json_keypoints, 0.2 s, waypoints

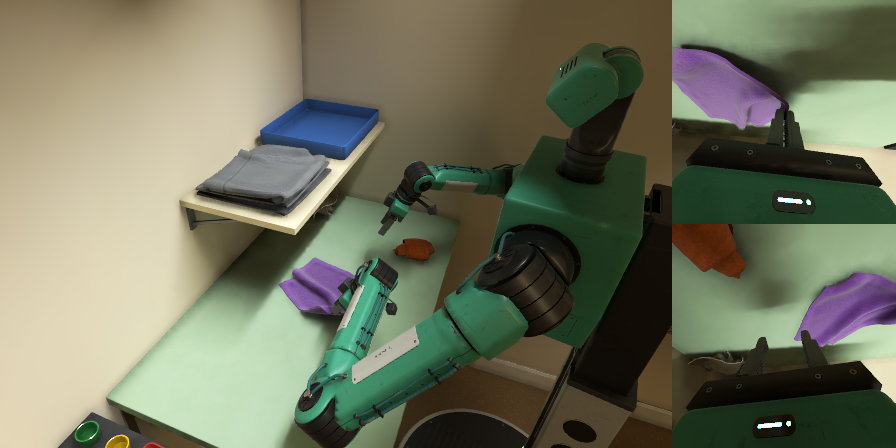R 527 -227 164, 40 15 -90, -33 94 1, 50. L 507 87 77, 57 0 -82, 1 100 1, 3. Base. Camera 63 836 953, 43 -71 -56, -85 -53 2
{"right": {"points": [478.8, -245.1, 272.2, 538.4, -260.2, 163.4, 515.2, -194.6, 163.9]}, "left": {"points": [438.3, 87.0, 175.9, 506.9, 98.9, 77.4, 506.8, 75.6, 77.3]}, "base": [0.0, 0.0, 0.000]}

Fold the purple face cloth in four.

{"right": {"points": [499.5, -210.8, 259.8, 558.8, -220.6, 150.3, 517.6, -164.8, 145.0]}, "left": {"points": [410.0, 102.4, 174.1, 478.7, 106.9, 75.3, 477.1, 87.0, 75.3]}}
